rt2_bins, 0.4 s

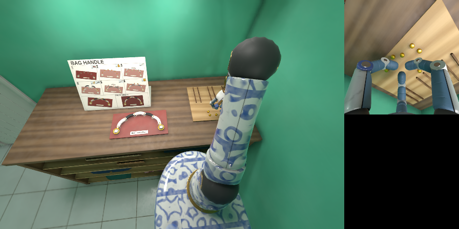R 458 -180 68, 0 1 -100, 98 21 0, 18, tips 0 -17 132, 14 9 133, -15 9 132. Base. Head -6 56. Camera 11 144 711, 56 -6 -82, -10 -99 0

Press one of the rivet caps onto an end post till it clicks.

0 128 75 121 128 128 93 223 128 128 128 128 128 128 128 128 128 128 128 128 128 128
